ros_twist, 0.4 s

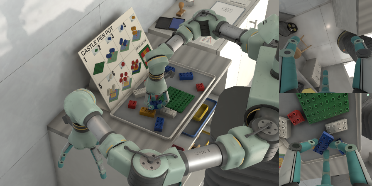R 480 -187 867, 2 -2 -100, -48 87 -2, 29, tips 0 -31 147, 15 11 144, -14 11 144. L 552 330 1058, 0 0 -100, 0 -100 0, 142, tips 0 82 147, 71 -41 147, -71 -41 147. Base. Camera 88 1199 2171, 24 -72 -65, -95 -31 0

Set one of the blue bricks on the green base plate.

right_twist: {linear: {x: -0.154, y: -0.159, z: -0.013}, angular: {x: -0.02, y: -0.04, z: 1.35}}
right_gripper: {position: 0.013}
right_thumb: {thumb_x: 0.000, thumb_y: 0.000, thumb_z: 0.000}
right_index: {index_x: 0.005, index_y: -0.002, index_z: 0.000}
right_middle: {middle_x: -0.003, middle_y: -0.001, middle_z: -0.002}
left_twist: {linear: {x: 0.000, y: -0.001, z: 0.000}, angular: {x: 0.00, y: 0.00, z: 0.00}}
left_gripper: {position: 0.142}
left_thumb: {thumb_x: 0.000, thumb_y: 0.000, thumb_z: 0.000}
left_index: {index_x: 0.000, index_y: 0.000, index_z: 0.000}
left_middle: {middle_x: 0.000, middle_y: 0.000, middle_z: 0.000}
cmd_vel: {linear: {x: 0.000, y: 0.000}, angular: {z: 0.000}}
